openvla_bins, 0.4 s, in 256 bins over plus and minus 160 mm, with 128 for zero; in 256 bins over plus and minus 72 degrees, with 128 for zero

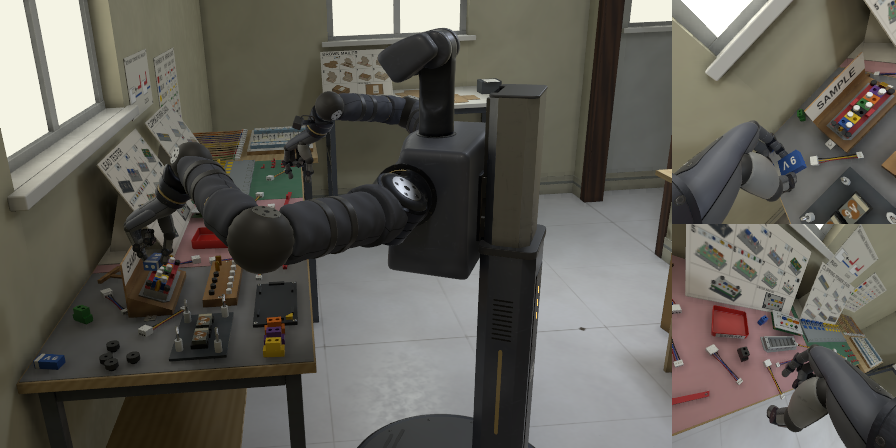R -99 -130 1757, 4 94 35, -78 -19 60, 30, tips 16 15 124, 15 78 125, 6 43 75, -10 40 66, -22 39 60. L -350 65 1256, 4 94 35, 99 2 -15, 11, tips 15 -29 124, 15 -65 125, 7 -45 63, -10 -43 56, -22 -42 51. Base. Camera 659, -4 -94 -35

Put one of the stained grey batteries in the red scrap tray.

128 128 129 128 128 128 79 128 128 128 128 128 128 128 128 128 128 128 128 128 128 128 128 127 129 128 128 128 0 128 128 128 128 128 128 128 128 128 128 128 128 128 128 128 128 128 150
